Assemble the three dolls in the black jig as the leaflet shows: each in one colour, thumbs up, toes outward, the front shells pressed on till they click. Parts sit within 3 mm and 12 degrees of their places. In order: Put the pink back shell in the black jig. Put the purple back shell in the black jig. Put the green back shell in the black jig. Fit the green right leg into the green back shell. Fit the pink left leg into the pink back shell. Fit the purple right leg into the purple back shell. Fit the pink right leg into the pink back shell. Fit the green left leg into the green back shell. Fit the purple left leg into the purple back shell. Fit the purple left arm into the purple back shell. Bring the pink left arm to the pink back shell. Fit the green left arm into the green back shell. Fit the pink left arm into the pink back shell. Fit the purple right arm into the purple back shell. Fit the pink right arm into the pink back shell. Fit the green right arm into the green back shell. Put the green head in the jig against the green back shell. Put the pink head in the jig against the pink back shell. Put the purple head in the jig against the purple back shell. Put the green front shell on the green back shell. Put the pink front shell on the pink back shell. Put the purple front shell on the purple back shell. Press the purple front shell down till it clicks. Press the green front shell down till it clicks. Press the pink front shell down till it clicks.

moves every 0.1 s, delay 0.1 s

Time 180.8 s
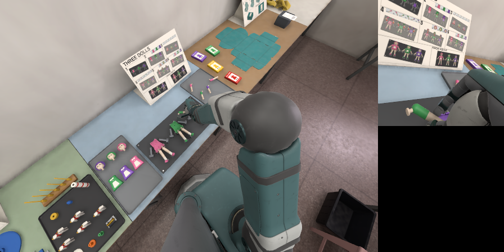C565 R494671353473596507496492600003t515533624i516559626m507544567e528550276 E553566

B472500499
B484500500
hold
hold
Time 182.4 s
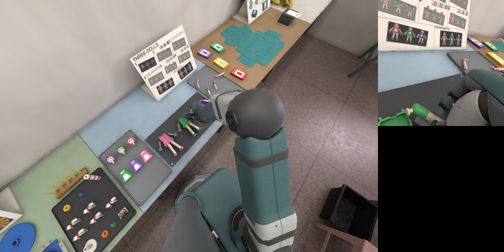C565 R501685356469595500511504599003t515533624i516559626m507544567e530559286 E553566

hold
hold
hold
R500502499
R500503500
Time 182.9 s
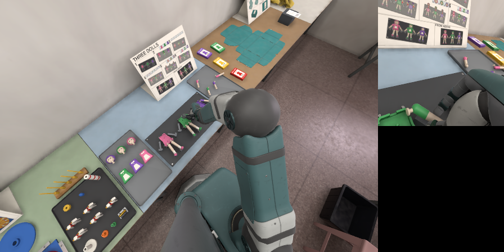C565 R501686356469595500511503599003t515533624i516559626m507544567e530559286 E553566

R500505500
R501506500
R501505500
R500503500
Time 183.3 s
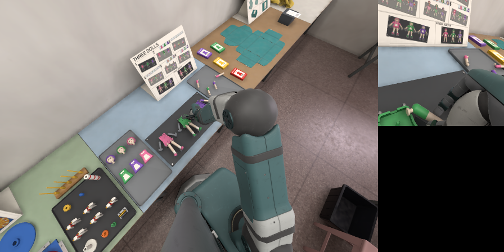C565 R501689355469595500511503599003t515533624i516559626m507544567e530561288 E553566

R500501500499500500500
hold
hold
hold
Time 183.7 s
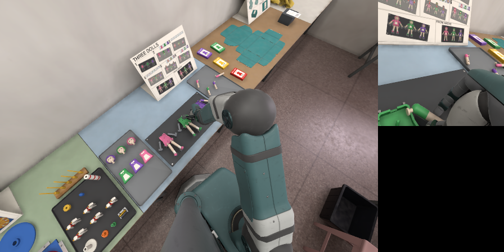C565 R501689356469595499511504599003t515533624i516559626m507544567e530561288 E553566

Rt500502499i500498499
Rt499500500i500499500
Rt500498500i500502500
Rt500497500i499503500
hold
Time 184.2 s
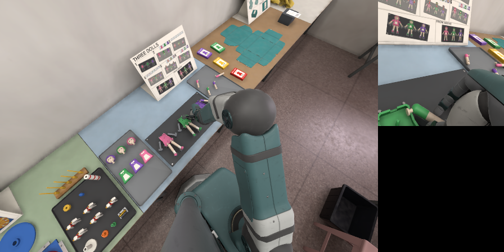C565 R501689356469595499511504599005t515532624i516560626m507544567e530561288 E553566

Rt500499500i499503500
Ri500502500m500500502
Rt500501500m500501503
R500498500m499501504
R500495499m499500502
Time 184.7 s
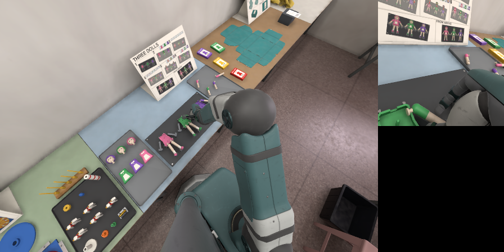C565 R501689356469595499511504599008t515531624i515563626m507544570e530561288 E553566

R499486499m500500502
R498476499i500499500m500500502
R491472498501499501500
R478476496501497501500m500500502
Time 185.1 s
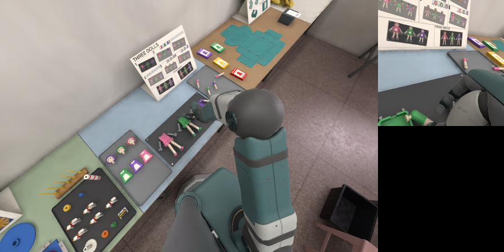C565 R500681355469595500510504599008t515531624i515563626m506544573e530555283 E553566

R464484494502494502500
R452492492502493503500
R445498488502492503500
R443500485502491503500
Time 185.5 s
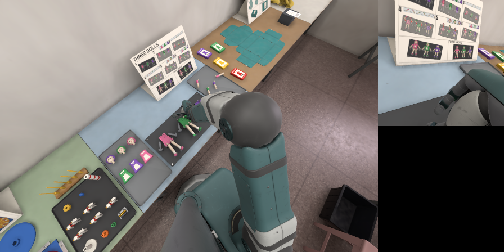C565 R482677352466594499501501600007t515531624i516563626m506544574e524554280 E553566

R450500485501493503500
R462500487501495503500
R476500491501497502500
hold
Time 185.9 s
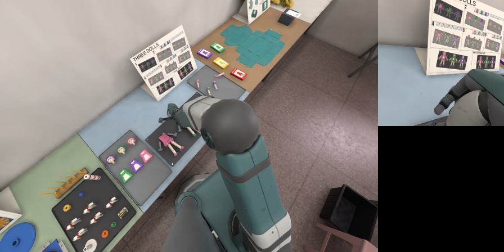C565 R467677347463593497493500600007t515531624i516563626m506544574e518556278 E553566

hold
R499500499500500500500
hold
hold
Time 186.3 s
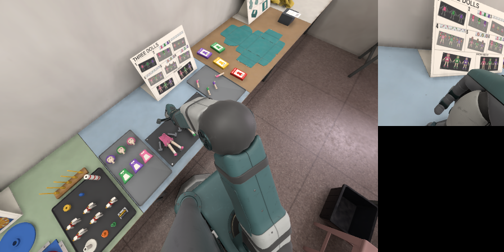C565 R466677347462593497492500600007t515531624i516563626m506544574e516556278 E553566

R501499500 B500500501
B503500501
B509500502
B516500504
R501500501 B523500506
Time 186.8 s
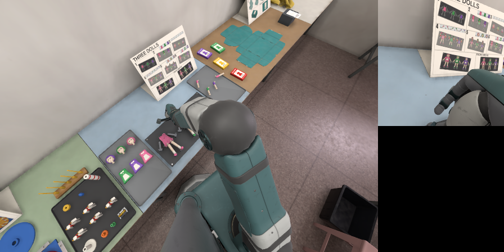C565 R466677347462593497492500600007t515531624i516563626m506544574e518556279 E553566

B529500507
B536500508
B542500510
B548500511
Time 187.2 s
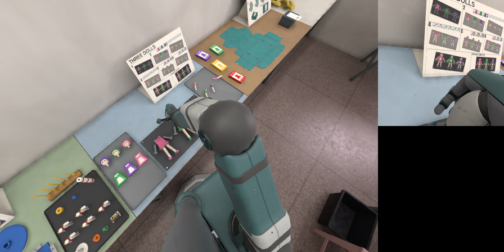C565 R466677347462593497492500600007t515531624i516563626m506544574e518556279 E553566

R500500500 B553501512
B558501514
B563501514
B567501514
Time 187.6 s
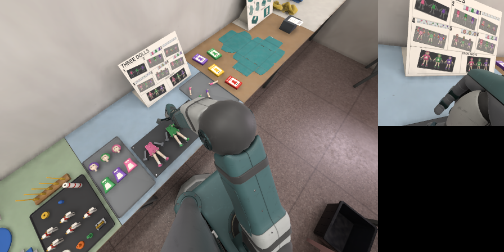C565 R466677347462593497492500600007t515531624i516563626m506544574e519556280 E553566

B570501515
B572501516
B575501517
B577501518
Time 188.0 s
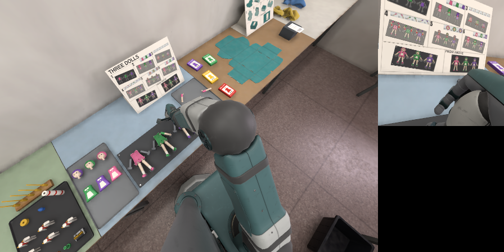C565 R466677347462593497492500600007t515531624i516563626m506544574e519556280 E553566

B578501517
B578501517
B578501518
B577501518
